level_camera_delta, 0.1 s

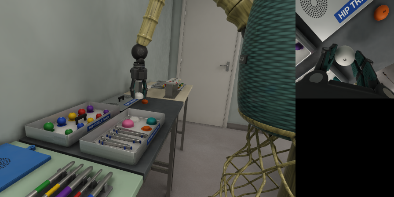R -43 221 933, 0 100 0, 95 0 30, 54. Base. Camera 320, 1 25 97, 100 -4 0

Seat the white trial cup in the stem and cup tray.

R497500455499519500497 B500500500
